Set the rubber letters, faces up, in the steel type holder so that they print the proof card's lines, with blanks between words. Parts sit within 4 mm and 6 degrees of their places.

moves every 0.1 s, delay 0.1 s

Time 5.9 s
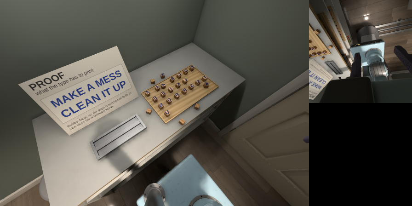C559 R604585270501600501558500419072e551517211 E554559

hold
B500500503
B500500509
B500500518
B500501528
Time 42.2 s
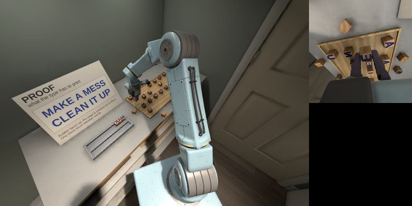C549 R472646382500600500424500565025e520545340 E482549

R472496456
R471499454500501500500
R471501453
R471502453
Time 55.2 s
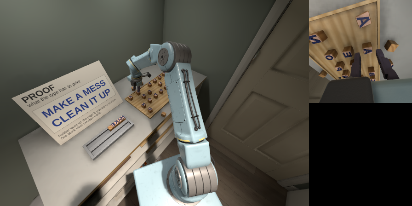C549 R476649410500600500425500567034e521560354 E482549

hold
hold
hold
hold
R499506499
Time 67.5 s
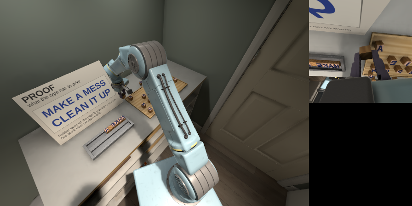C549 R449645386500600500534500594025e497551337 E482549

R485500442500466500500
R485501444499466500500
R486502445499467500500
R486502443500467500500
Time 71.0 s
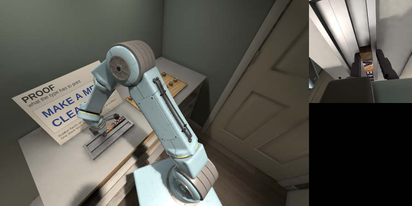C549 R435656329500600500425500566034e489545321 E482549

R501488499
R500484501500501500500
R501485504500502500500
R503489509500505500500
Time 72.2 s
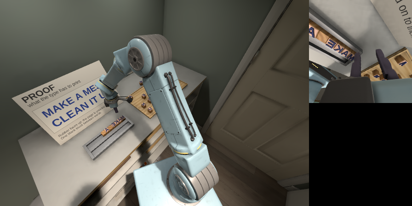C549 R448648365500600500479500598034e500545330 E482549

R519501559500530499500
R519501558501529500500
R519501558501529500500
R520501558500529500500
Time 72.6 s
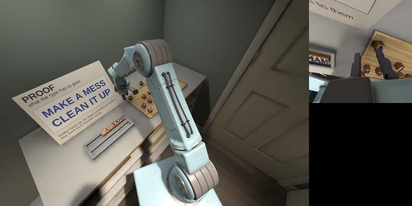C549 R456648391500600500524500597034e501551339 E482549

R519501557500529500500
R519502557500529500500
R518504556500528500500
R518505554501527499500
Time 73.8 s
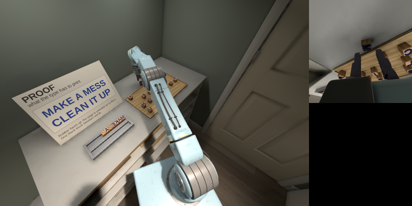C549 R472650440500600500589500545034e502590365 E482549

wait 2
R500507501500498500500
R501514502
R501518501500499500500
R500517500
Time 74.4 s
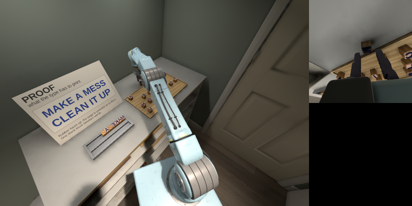C549 R473653441500600500589500546034e502592365 E482549

R500512500
R502508501
hold
hold
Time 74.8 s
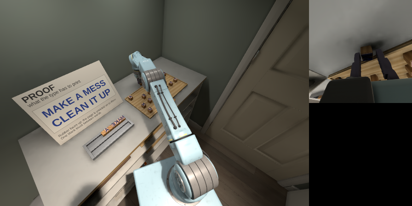C549 R473659441500600500588500547034e502594366 E482549

R500500500500499500466
hold
hold
hold
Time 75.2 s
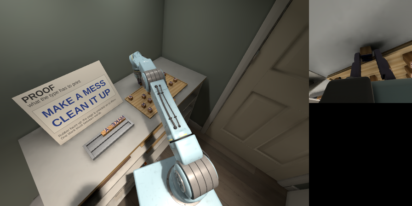C549 R473659441500600500588500547026e502594366 E482549

hold
hold
hold
hold
R500488500
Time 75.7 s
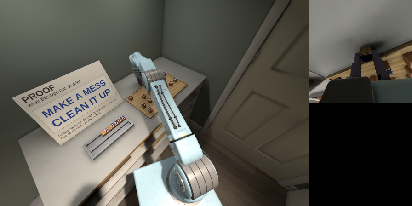C549 R473659441500600500588500547025e502594366 E482549

R499477499
R498473496500499500500
R496477491500496500500
R493482480500490500500
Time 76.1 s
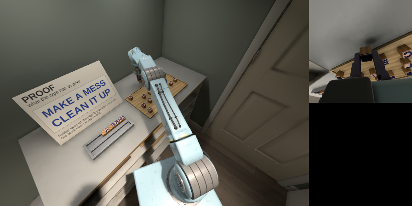C549 R472649439500600500587500550025e502587364 E482549

R489487469500485500500
R485491459500481500500
R483495453499478500500
R481496448499475500500
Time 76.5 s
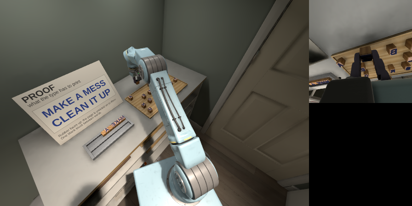C549 R466645422500600500570500572025e501568354 E482549

R480498443500473500500
R479499440500472500500
R478499439500472500500
R478499439499471500500
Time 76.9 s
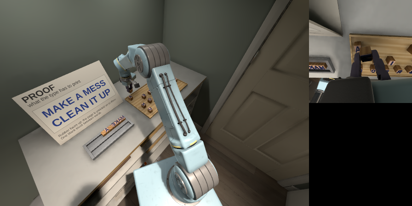C549 R457645396500600501534499594025e501553341 E482549

R478499440499472500500
R478500440499472500500
R478500440500472500500
R478500440500471500500
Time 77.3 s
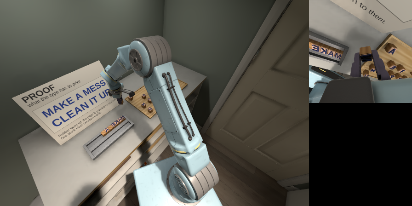C549 R447645370500600500491500600025e499545330 E482549

R478500440500472500500
R478502440499472500500
R478503439499471500500
R479503443499472501500
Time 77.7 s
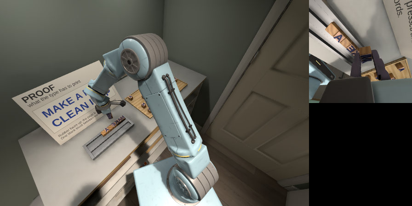C549 R438645343500600500449500586025e495542321 E482549

R482503450500474501500
R486503461500479500500
R491502474500489500500
R495501486499496500500
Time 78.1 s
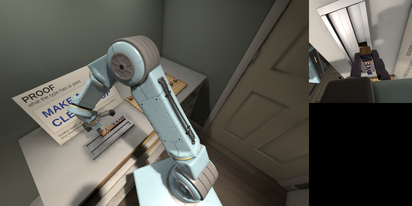C549 R432647326500600501426500567025e491541316 E482549

R498500494
hold
hold
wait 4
R499504500
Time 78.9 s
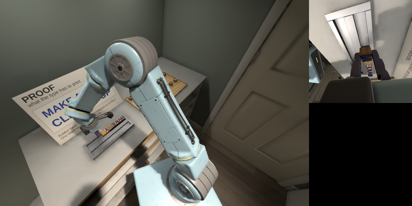C549 R431647324500600500425500566025e490541316 E482549

R499509499
R499512499
R499513500
R500513500
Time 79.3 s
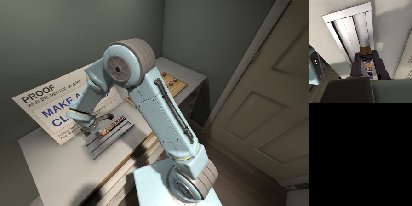C549 R431650324500600500425500566025e489543317 E482549

R501513500
R502510501
R502508503
R502505502
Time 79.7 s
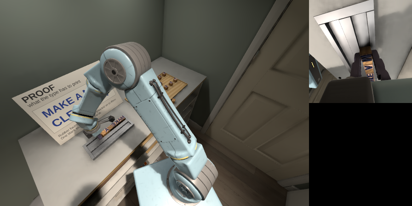C549 R431656324500600500425500566025e486546319 E482549

R500504501
hold
hold
hold
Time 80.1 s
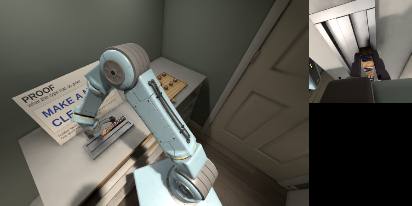C549 R431657325500600500425500566025e485546319 E482549

R500501500500501500510
R500501500500501500509
hold
hold
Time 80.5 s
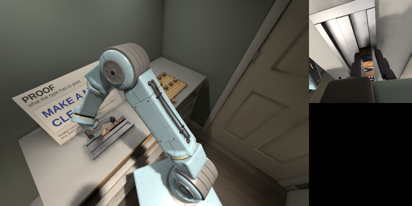C549 R431657324500600500426500567034e485546319 E482549

R500498501
R500495500
R501491500
R501486499
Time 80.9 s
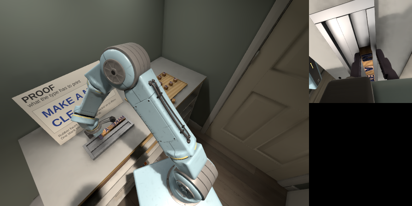C549 R431656325500600500426500567034e486545319 E482549

R502485501
R503487505
R509491513
R517493524
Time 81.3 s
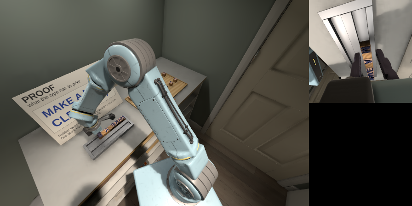C549 R433650326500600500426500567034e491542318 E482549

R526495536
R533497546
R536499550500499500500
R537500550
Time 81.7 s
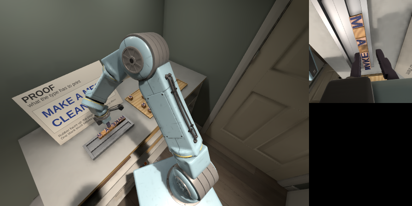C549 R445648343500600500426500567034e501541325 E482549

R538500551
R537500551
R537501552
R537501552
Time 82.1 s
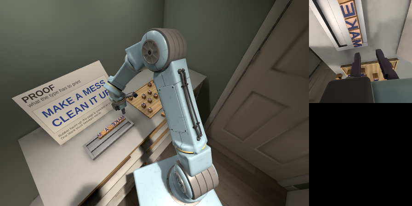C549 R461648366500600500425500566034e513543335 E482549

R536501550
R538502552
R535503547
R530503541
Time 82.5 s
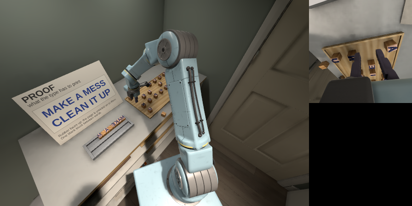C549 R478648388500600500425500566034e523548344 E482549

R522502531
R515501521
R508500511
R503500505
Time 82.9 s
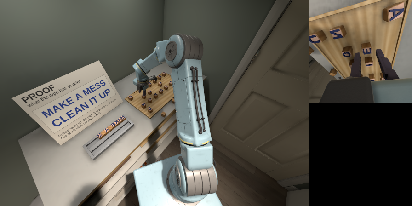C549 R486649399500600500425500566034e526551348 E482549

hold
hold
hold
hold
R500506500500499501500
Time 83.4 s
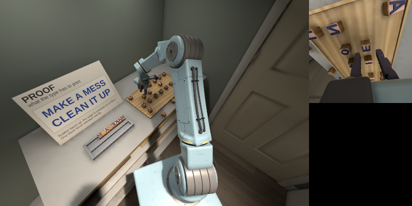C549 R487649401500600500425500566034e527551348 E482549

R500512499
R500516499
R500516500
R499512501
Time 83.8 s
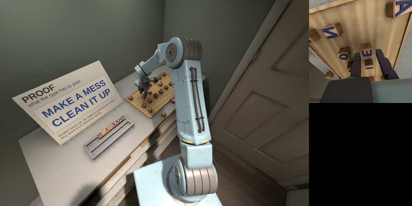C549 R487655401500600500425500566034e527554351 E482549

R499508501
R499504501
hold
hold
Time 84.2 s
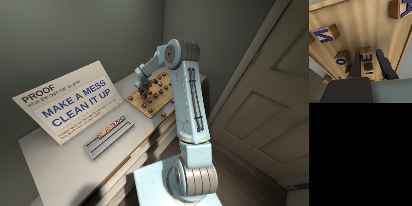C549 R486658401500600500425500566034e526556352 E482549

R500500500500500500466
R500500500
hold
hold
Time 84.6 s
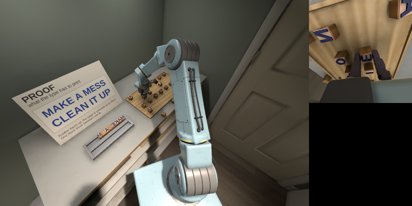C549 R486657401500600500425500566025e526556352 E482549

hold
hold
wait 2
R500491500
R500482500
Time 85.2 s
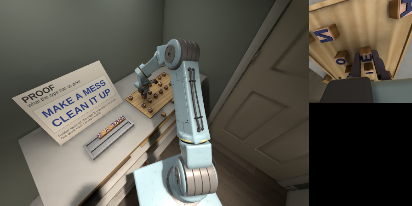C549 R486657401500600500425500566025e526556352 E482549

R498478497
R494479493
R487483483
R480488472
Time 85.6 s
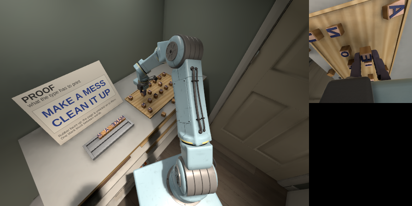C549 R485649399499600500425499566025e527551347 E482549

R472492462
R467494456
R465497453
R466499452
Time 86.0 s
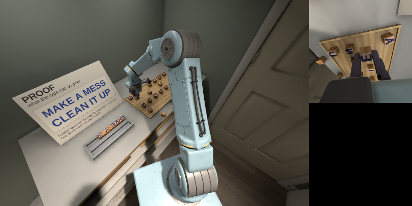C549 R472645381500600500425500566025e518543337 E482549

R466500453
R466500454
R465500453500501499500
R466500453
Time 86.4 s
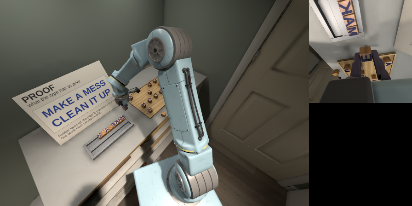C549 R457645360500600500425500566025e508540329 E482549

R466501454
R465502452
R466503454
R467503455
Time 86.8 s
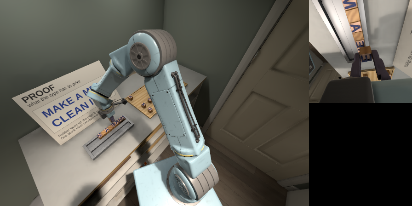C549 R443645342500600500425500566025e500540323 E482549

R470503459
R474503465
R483502477
R489501485
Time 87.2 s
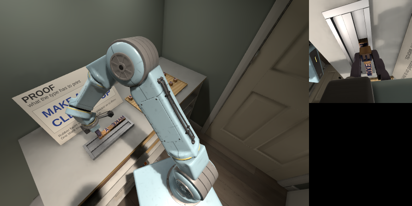C549 R429647323500600500425500566025e489542316 E482549

R495500493
hold
hold
hold
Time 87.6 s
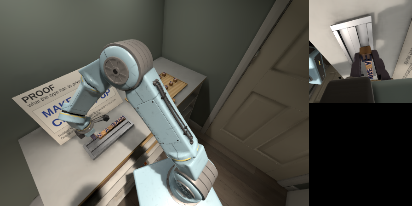C549 R427647320500600500425500566025e488542315 E482549

hold
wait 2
R500504500
R500509499500501500500
R500513499
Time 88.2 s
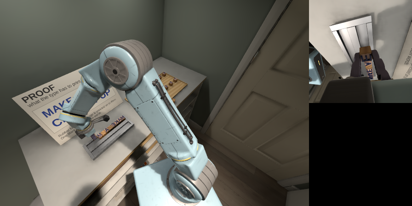C549 R427649320500600500425500567025e487543315 E482549

R500514500
R500514501
R500512500
R502509501
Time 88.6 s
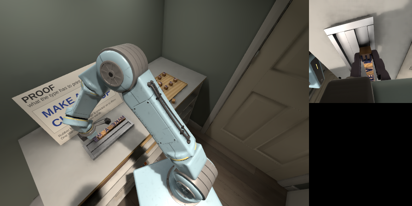C549 R427654320500600500426500567025e484545316 E482549

R502508502
R501507502
R501504501
hold
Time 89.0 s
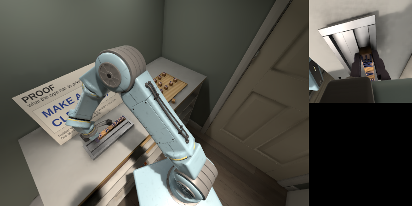C549 R428657321500600500426500567025e483547318 E482549

hold
R500501500500500500510
R500501500500500500509
hold
